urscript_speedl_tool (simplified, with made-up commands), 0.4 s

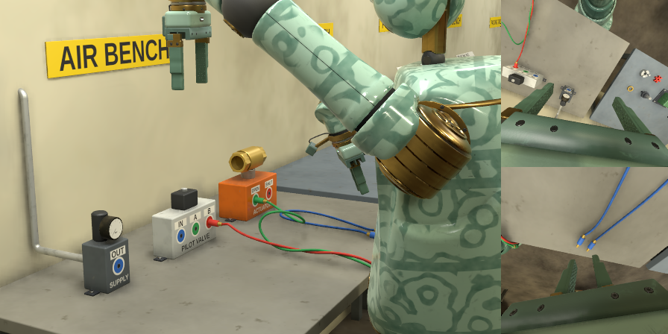R 270 442 1759, 35 94 2, -7 0 100, 29. L -110 130 1324, 0 100 0, -28 0 -96, 110. Base. Camera 1434, 0 22 98, 100 1 0

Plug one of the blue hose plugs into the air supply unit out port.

right: speedl(in_tool([-0.056, 0.032, 0.071, 0.23, 0.00, 0.66]), a=5)
right: rq_move(187)
left: speedl(in_tool([0.000, 0.000, 0.000, 0.00, 0.00, 0.00]), a=5)
left: rq_move(0)
set_base([0.000, 0.000, 0.000])
